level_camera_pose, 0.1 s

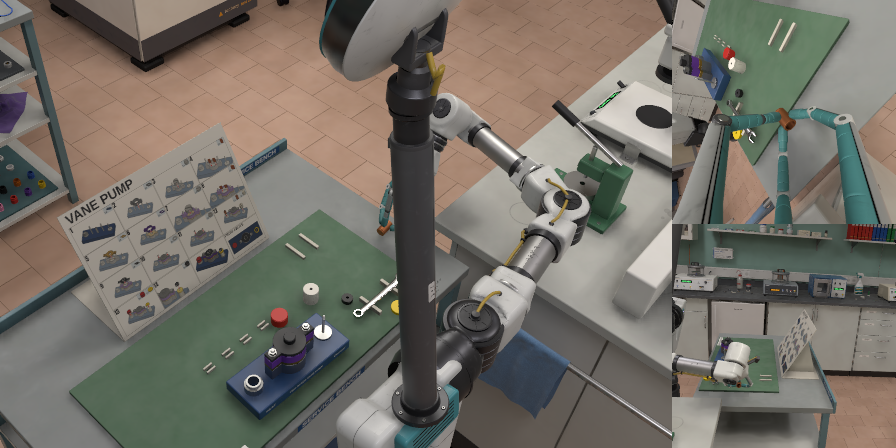R 178 1311 1283, -45 73 -51, 48 68 55, 16, tips 0 -12 197, 14 7 198, -15 6 198. Camera 1375, 3 72 70, 100 -5 0
R544828571455573449548568555016t500500500i500500500m500500500

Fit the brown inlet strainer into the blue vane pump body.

R544828570457575450550566557001t500502499i487498496m513497496
